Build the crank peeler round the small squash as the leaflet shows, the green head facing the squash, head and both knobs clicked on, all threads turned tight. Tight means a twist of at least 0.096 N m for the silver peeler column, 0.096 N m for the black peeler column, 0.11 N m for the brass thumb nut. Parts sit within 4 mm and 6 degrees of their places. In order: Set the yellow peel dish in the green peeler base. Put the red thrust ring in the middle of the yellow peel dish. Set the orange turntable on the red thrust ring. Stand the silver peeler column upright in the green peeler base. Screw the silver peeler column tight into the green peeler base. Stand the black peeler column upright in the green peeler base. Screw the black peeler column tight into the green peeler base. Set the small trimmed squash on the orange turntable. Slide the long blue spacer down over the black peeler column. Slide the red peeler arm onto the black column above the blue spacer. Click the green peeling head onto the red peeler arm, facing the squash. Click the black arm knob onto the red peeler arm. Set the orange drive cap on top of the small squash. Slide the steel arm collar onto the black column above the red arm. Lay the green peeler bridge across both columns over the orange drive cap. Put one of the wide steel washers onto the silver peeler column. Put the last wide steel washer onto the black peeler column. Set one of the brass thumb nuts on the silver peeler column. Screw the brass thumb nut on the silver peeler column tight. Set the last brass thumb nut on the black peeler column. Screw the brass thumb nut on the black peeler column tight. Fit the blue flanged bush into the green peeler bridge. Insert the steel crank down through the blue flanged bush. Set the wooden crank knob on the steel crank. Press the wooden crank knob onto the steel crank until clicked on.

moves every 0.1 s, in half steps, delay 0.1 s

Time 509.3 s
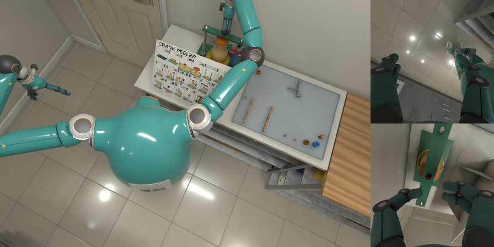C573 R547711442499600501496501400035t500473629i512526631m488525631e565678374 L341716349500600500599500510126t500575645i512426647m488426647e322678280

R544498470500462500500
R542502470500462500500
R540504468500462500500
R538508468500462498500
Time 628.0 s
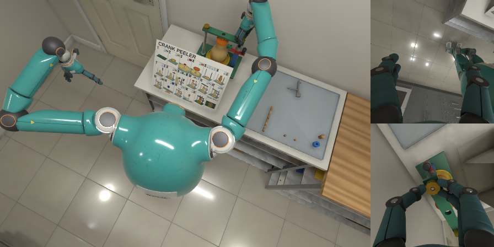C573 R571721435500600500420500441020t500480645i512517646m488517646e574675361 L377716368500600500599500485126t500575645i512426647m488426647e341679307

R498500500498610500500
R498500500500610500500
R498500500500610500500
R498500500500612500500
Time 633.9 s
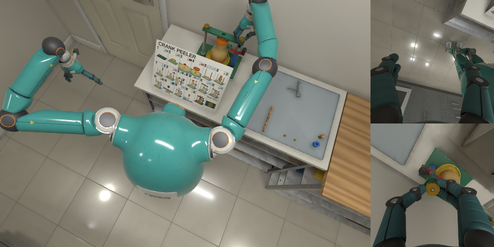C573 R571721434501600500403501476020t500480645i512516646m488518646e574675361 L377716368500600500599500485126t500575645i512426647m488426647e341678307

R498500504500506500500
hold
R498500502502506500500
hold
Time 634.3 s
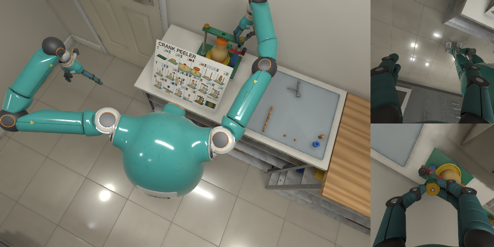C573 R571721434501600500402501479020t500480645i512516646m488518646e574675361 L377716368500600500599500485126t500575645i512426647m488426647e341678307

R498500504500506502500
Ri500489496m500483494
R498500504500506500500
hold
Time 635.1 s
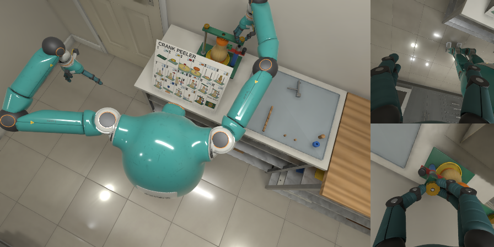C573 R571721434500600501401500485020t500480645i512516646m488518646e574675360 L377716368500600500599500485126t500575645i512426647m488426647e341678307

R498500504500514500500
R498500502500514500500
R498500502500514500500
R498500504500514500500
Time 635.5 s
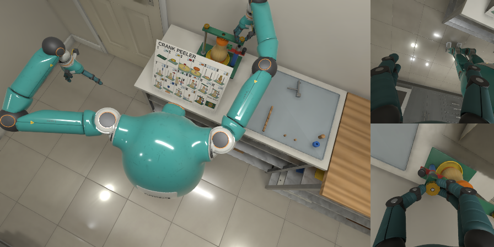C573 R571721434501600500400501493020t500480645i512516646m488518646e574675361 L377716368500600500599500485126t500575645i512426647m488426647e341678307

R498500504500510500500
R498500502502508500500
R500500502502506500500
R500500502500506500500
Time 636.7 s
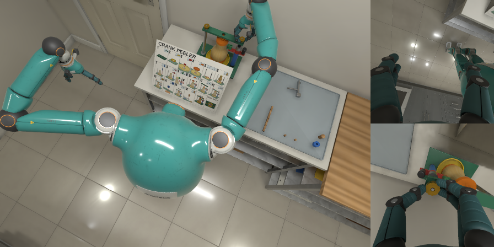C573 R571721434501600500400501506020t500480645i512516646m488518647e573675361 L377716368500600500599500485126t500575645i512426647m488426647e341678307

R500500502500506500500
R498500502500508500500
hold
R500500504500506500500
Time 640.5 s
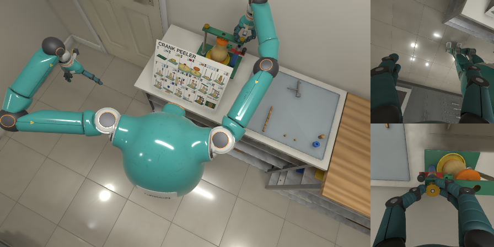C573 R570721434500600500405500532021t500479645i512513646m488521647e575674360 L377716368500600500599500485126t500575645i512426647m488426647e341678307

Rt500493500i500511500m500506500
Rt500487500i500519500m500510499
Rt500491500i500518500
Ri500509500
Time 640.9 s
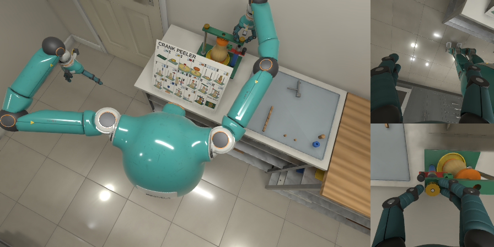C573 R571721434500600500405500532036t500472645i512523646m488527647e575674360 L377716368500600500599500485126t500575645i512426647m488426647e341678307

Ri500502501m500502500
hold
hold
R502490500
R504466496
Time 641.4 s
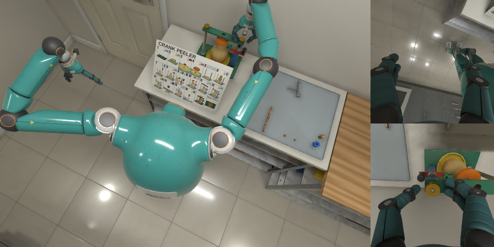C573 R571721434500600500405500532048t500467645i512532647m488532646e574674360 L377716368500600500599500485126t500575645i512426647m488426647e341678307

R512444484500494500500
R530434462500484498500
R550442442500476498500
R564460428500474500500
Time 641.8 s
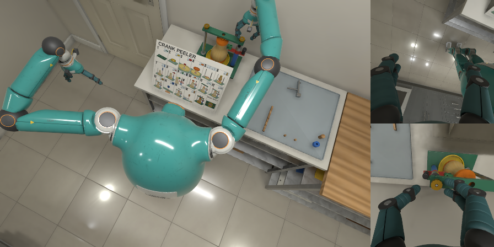C573 R574711430500600500404500527048t500467645i512532647m488532646e576670357 L377716368500600500599500485126t500575645i512426647m488426647e341678307

R568486424500472502500
R566504426500470500500
R562518428500468500500
R562528426500466500500
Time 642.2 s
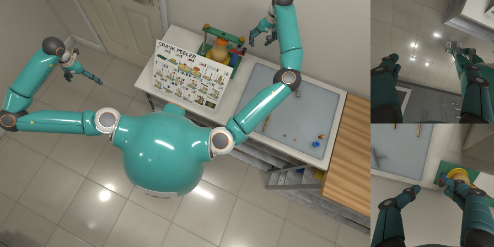C573 R588707414500600501400500506048t500467645i512532647m488532646e591668342 L377716368500600500599500485126t500575645i512426647m488426647e341678307

R564534424498466500500
R566538424498466500500
R566540426500468500500
R566542426500468500500
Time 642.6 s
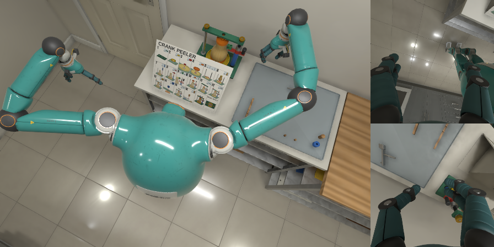C573 R602714398500600500402500480048t500467645i512532647m488532646e604672325 L377716368500600500599500485126t500575645i512426647m488426647e341678307

R564542426500470500500
R564544426500470500500
R564542426500468500500
R566542426500468500500
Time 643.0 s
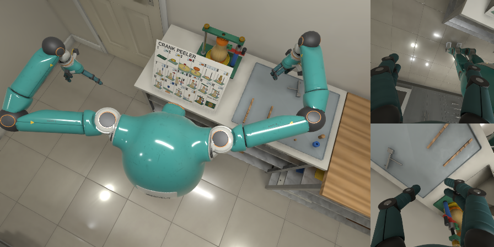C573 R616723381500600501409501458048t500467645i512532647m488532646e610676307 L377716368500600500599500485126t500575645i512426647m488426647e341678307

R566542426500470500500
R564544424500470500500
R566544424500468500500
R566542426500468500500
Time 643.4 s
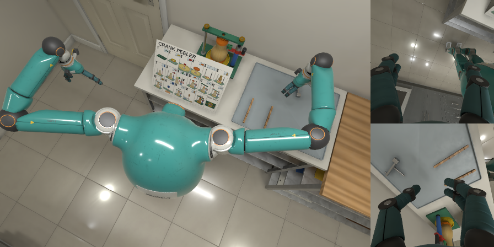C573 R630732365500600501422500438048t500467645i512532647m488532646e612679292 L377716368500600500599500485126t500575645i512426647m488426647e341678307

R564542426500470500500
R564542426500470498500
R566542426500468498500e496510462
R566542426500468500500
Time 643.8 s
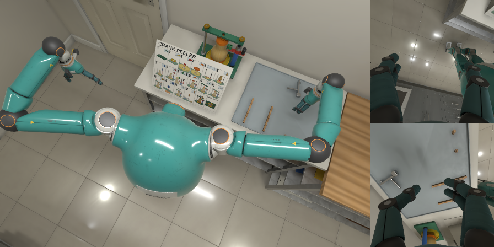C573 R645742348500600500438500421048t500467645i512532647m488532646e611679281 L377716368500600500599500485126t500575645i512426647m488426647e341678307

R564542428502468500500
R566544424500468498500
R566544424500470498500
R564542426500470498500
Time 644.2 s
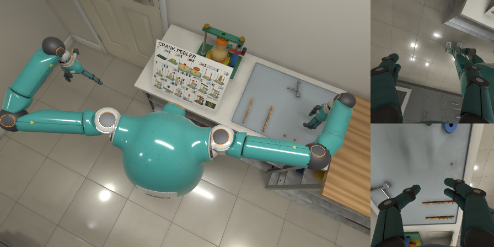C573 R659751332500600500459500409048t500467645i512532647m488532646e610681276 L377716368500600500599500485126t500575645i512426647m488426647e341678307

R560540432500470498500
R554536440500474500500
R546528450500478500500
R534520466500484498500
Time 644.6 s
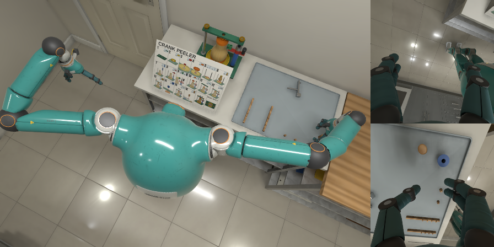C573 R672760316499600500479500402048t500467645i512532647m488532646e611682278 L377716368500600500599500485126t500575645i512426647m488426647e341678307

R522514476500488498500
R512508486
R508504490500496500500
R506504492
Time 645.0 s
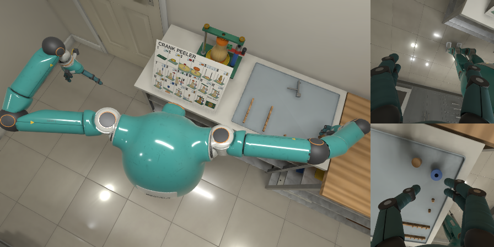C573 R678763310500600500488500401048t500467645i512532647m488532646e612683282 L377716368500600500599500485126t500575645i512426647m488426647e341678307

R506506494500498500500
R506504494500496500500
R504502496
R502502498
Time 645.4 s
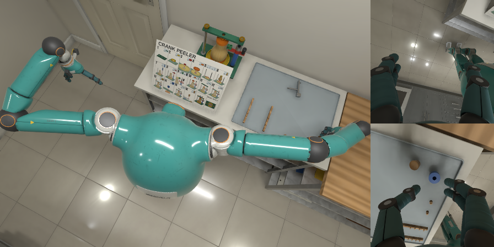C573 R679764309499600500491500400048t500467645i512532647m488532646e613683283 L377716368500600500599500485126t500575645i512426647m488426647e341678307

hold
hold
hold
hold
R500520496
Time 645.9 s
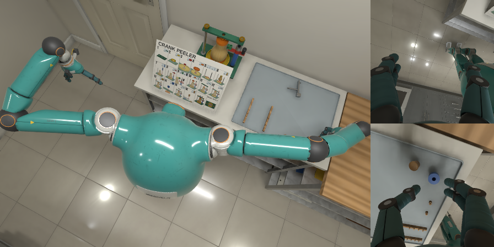C573 R679764309499600500491500400048t500467645i512532647m488532646e613683283 L377716368500600500599500485126t500575645i512426647m488426647e341678307

R500540496500498498500
R500548496
R500546498
R500536500
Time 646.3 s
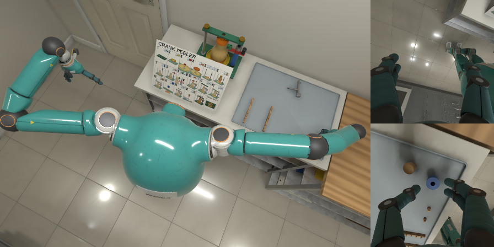C573 R679772308500600500492500400048t500467645i512532647m488532646e613684286 L377716368500600500599500485126t500575645i512426647m488426647e341678307

R500524500
R500514500
hold
hold
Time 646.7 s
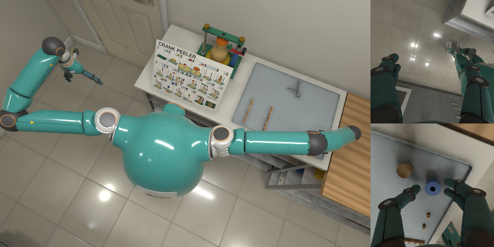C573 R679777308500600500492500400048t500467645i512532647m488532646e614686289 L377716368500600500599500485126t500575645i512426647m488426647e341678307

hold
Rt500505500i500495500m500495500
hold
Ri500495500m500495500
Rt500505500i500494500m500495500
Rt500505500i500495500m500495500
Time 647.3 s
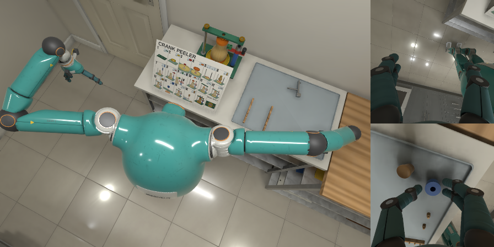C573 R679777308500600500492500400039t500471645i512527647m488527646e614686289 L377716368500600500599500485126t500575645i512426647m488426647e341678307

Ri500494500m500495500
Rt500505500i500494500m500495500
Rt500504500i500494500m500495500
Rt500502500i500494500m500495500
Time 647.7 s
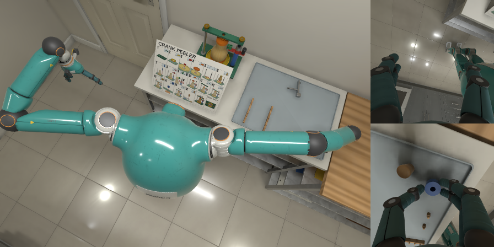C573 R679777308500600500492500400028t500477645i512521647m488522646e614686289 L377716368500600500599500485126t500575645i512426647m488426647e341678307

Rt500503499i500497499m500498499
Rt500509497i500493497m500495498
Rt500516494i500490495m500491496
R500488500t500517493i500488495m500489496
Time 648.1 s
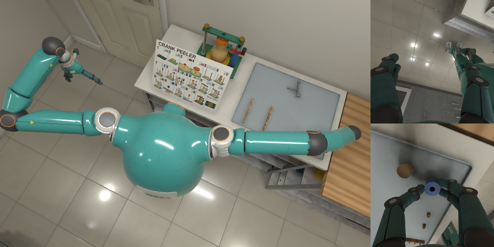C573 R679777308500600500492500400025t500477645i512519647m488520646e614686289 L377716368500600500599500485126t500575645i512426647m488426647e341678307

R498464500t500516494i500488496
R498446502
R498442502m500489497
R498450502t500510497i500491497m500492498
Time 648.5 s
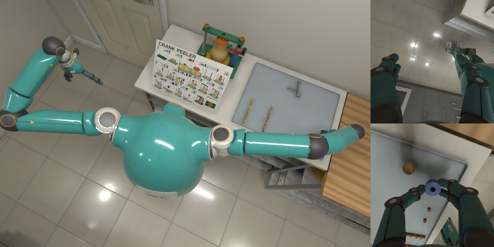C573 R679770308500600500492500400023t500479645i512519646m488520646e613684285 L377716368500600500599500485126t500575645i512426647m488426647e341678307

R500466500
R500480500
R500492500
hold
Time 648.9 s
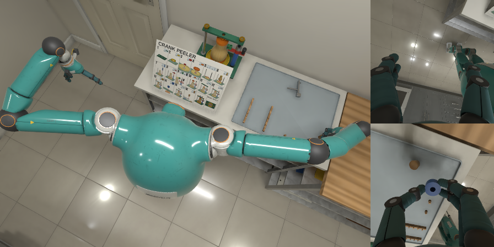C573 R679762308500600500492500400024t500479645i512519646m488520646e612683281 L377716368500600500599500485126t500575645i512426647m488426647e341678307

hold
B499499503
B497494513
B493487528
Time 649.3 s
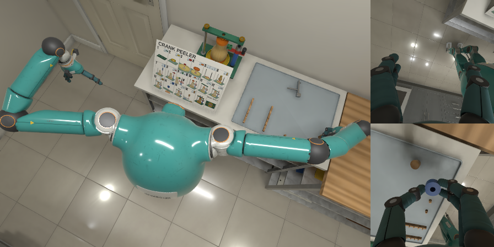C573 R679762309500600500492500400024t500479645i512519646m488520646e612683281 L377716367500600499599500486126t500575645i512426647m488426647e341678306

B490481542
B487475554
B485471563
B484468570
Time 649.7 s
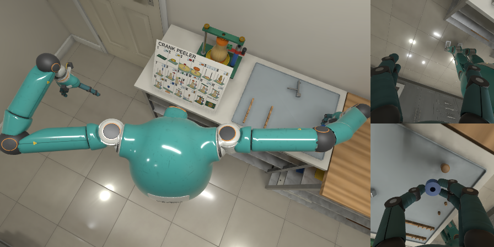C573 R683762331500600500506500400024t500479645i512519646m488520646e620683292 L376716348500600500600500499126t500575645i512426647m488426647e348678286

B484466572
B484466572
B485468569
B486472563
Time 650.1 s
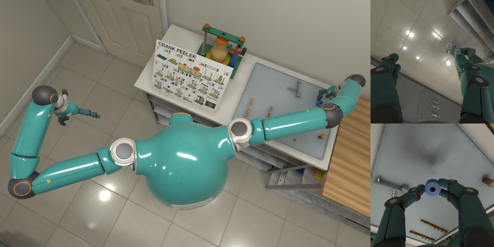C573 R685762367500600500528500404024t500479645i512519646m488520646e631683315 L381716316500600500598500521126t500575645i512426647m488426647e366678250

B488476553
B490481542
B493487528
B497494513
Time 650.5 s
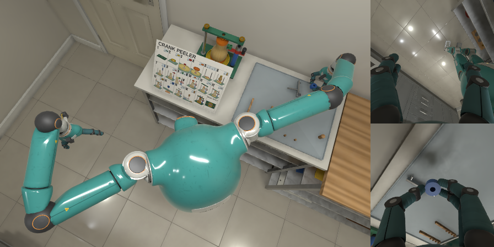C573 R681762392500600500542500409024t500479645i512519646m488520646e635683334 L389716296500600500594500535126t500575645i512426647m488426647e386678226

hold
hold
hold
hold
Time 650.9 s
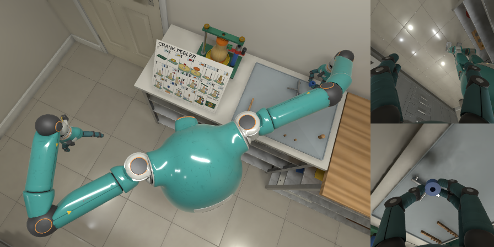C573 R680762394500600500543500410024t500479645i512519646m488520646e636683337 L389716295500600500593500537126t500575645i512426647m488426647e388678223

hold
hold
hold
R486494502500502500500
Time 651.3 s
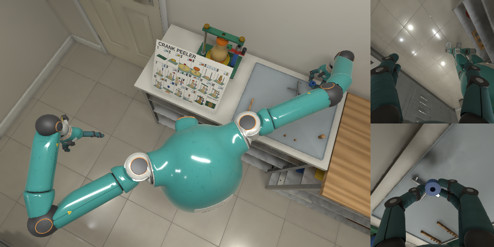C573 R680762394500600500543500410024t500479645i512519646m488520646e636683337 L389716294500600500593500537126t500575645i512426647m488426647e388678223

R472486506500504500500
R450476510500508500500
R430468516500512500500
R414460518498514500500
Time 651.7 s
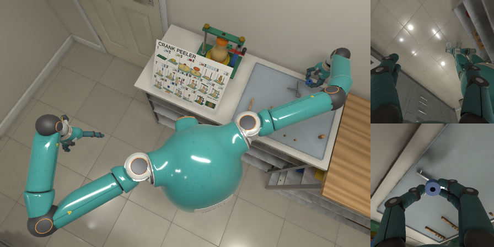C573 R672758395500600501539500408024t500479645i512519646m488520646e637681332 L389716294500600500593500537126t500575645i512426647m488426647e388678223

R406456520498516500500
R400456522500516502500
R400456522500516502500t500512496m500491497
R400454522498516502500
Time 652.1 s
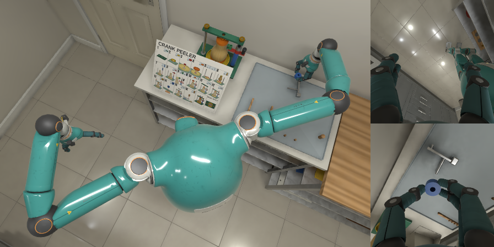C573 R651749400500600501528500404024t500479645i512519646m488520646e637679327 L389716294500600500593500537126t500575645i512426647m488426647e388678223

R402456522498516502500e498504514
R402456522500516500500t500511497i500492498m500492498
R402456522500516500500
R400456522498518502500
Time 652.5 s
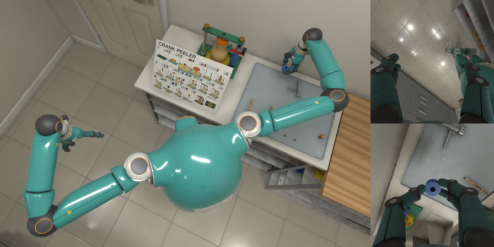C573 R630739405501600501516500401024t500479645i512519647m488520646e637679329 L389716294500600500593500537126t500575645i512426647m488426647e388678223

R402456522498518502500
R402456522500516500500
R402456522500516500500
R402456522500516500500
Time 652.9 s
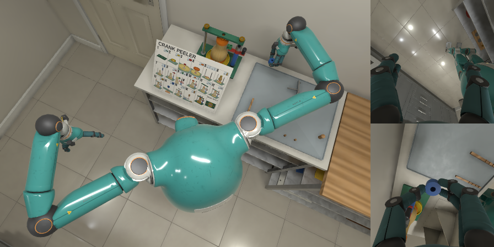C573 R608729410501600500503500400024t500479645i512519647m488520646e634678338 L389716294500600500593500537126t500575645i512426647m488426647e388678223

R402456522500516502500
R400454522500516502500
R402456524498516500500
R402458526498516500500e446486568
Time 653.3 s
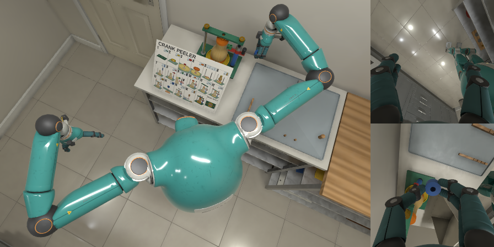C573 R586719415500600500491500400024t500479645i512519647m488520646e627677351 L389716294500600500593500537126t500575645i512426647m488426647e388678223

R400460530500518500500e440478562
R402464536502520500500e432480560
R404478544500520500500
R408482556500518502500
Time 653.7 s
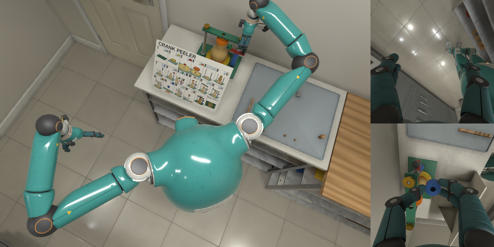C573 R565712422501600500477500403024t500479645i512519647m488520646e613674366 L389716294500600499593500537126t500575645i512426647m488426647e388678223

R414496564500518500500
R428508566500518500500t500511496i500490497m500490497
R440516566502514500500t500513495i500489496m500489496
R460520558502512500500t500514495i500488496m500488496
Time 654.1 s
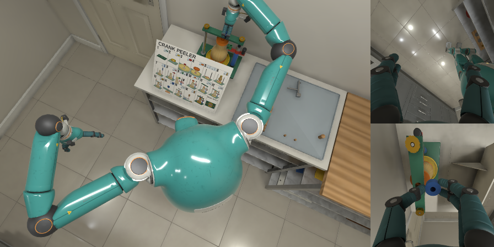C573 R547711436500600499464499407024t500479645i512519647m488520646e594673378 L389716294500600500593500537126t500575645i512426647m488426647e388678223

R474518546502508500500t500515494i500487496m500487496
R484514530502506500500t500513496i500490497m500490497
R492508518t500510496i500492497m500492497
R496504510
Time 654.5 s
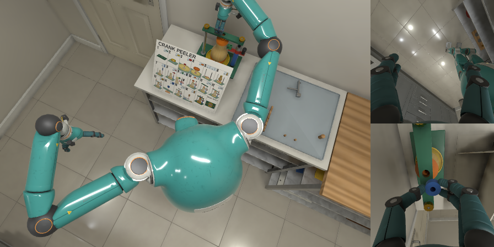C573 R542715444500600500459500409023t500479645i512519647m488520646e581675384 L389716294500600500593500537126t500575645i512426647m488426647e388678223

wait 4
R500500500
hold
hold
R520502502
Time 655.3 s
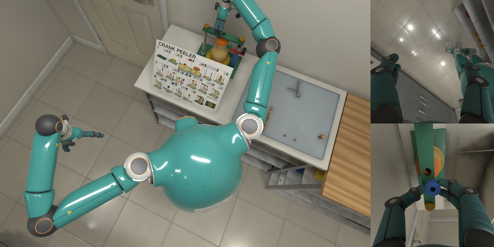C573 R541715445500600500459500409024t500479645i512519646m488520646e580675384 L389716294500600500593500537126t500575645i512426647m488426647e388678223

R538506502498500502500
R534512502
R518514502
R506510500
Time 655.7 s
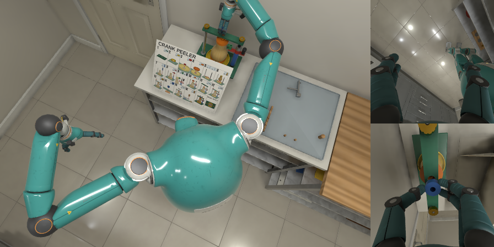C573 R547716446500600499459499409024t500479645i512519646m488520646e584676383 L389716294500600500593500537126t500575645i512426647m488426647e388678223

R502506500
hold
hold
hold
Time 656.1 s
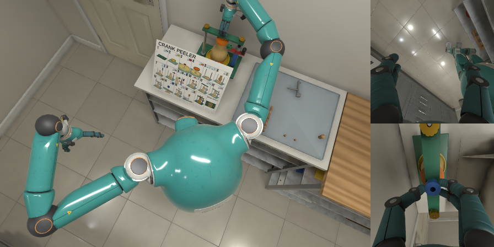C573 R548718446500600499459499409024t500479645i512519646m488520646e585677383 L389716294500600500593500537126t500575645i512426647m488426647e388678223

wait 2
R500502500
R500506500500500498500
R500508500
R498508500
R500508498
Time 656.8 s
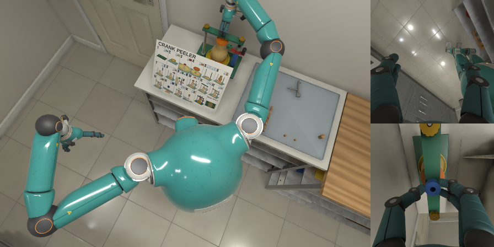C573 R548719446501600499459500409024t500479645i512519646m488520646e585677383 L389716294500600500593500537126t500575645i512426647m488426647e388678223

R500510498
R500510500
R500508502
R500506500
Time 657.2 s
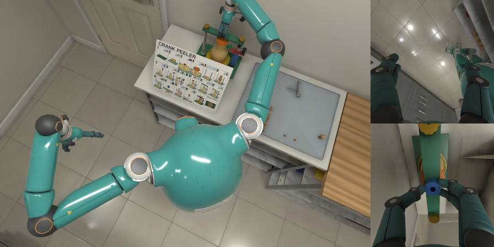C573 R548721446501600499459500409024t500479645i512519646m488520646e586678383 L389716294500600500593500537126t500575645i512426647m488426647e388678223

R500504500
R500504500
R500506500
R500506500t500511496m500491497
R500500500t500514495i500490497m500489497
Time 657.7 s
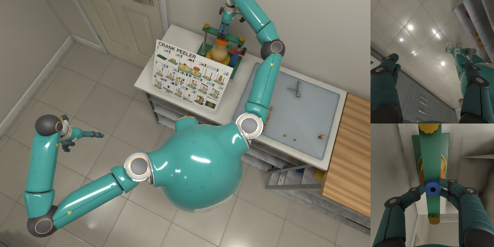C573 R548722446500600500459500409023t500479645i512519646m488519646e586678383 L389716294500600500593500537126t500575645i512426647m488426647e388678223

hold
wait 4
Rt500508497i500493498m500493498
Rt500501500i500499500m500499500
Rt500499500i500501500m500501500
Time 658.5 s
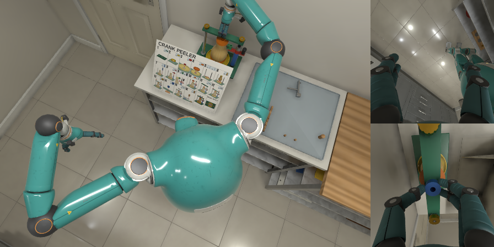C573 R548722445500600499459500409024t500479645i512519646m488520646e586678383 L389716294500600500593500537126t500575645i512426647m488426647e388678223

Rt500498500i500503500m500503500
Rt500497500i500504500m500504500
Rt500494500i500508500m500507500
Rt500493500i500508500m500507500
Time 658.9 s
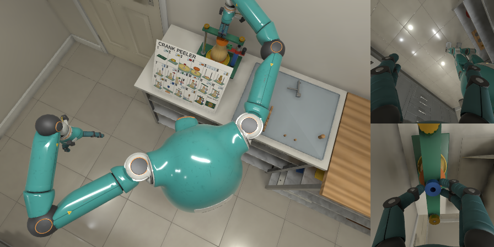C573 R548722446501600499459500409030t500476645i512522647m488523646e586678383 L389716294500600500593500537126t500575645i512426647m488426647e388678223

Rt500495500
hold
hold
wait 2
R500494500
